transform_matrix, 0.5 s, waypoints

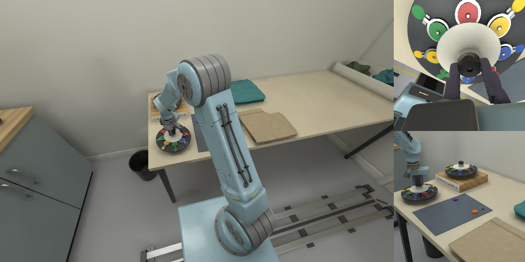R 523 192 82, 0 1 -100, 81 -59 0, 29. Camera 17 167 638, 65 -15 -74, -23 -97 0
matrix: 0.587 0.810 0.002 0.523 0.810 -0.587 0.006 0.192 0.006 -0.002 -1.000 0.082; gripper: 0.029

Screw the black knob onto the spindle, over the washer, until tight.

matrix: 0.981 -0.195 0.004 0.535 -0.195 -0.981 -0.003 0.197 0.004 0.003 -1.000 0.082; gripper: 0.000
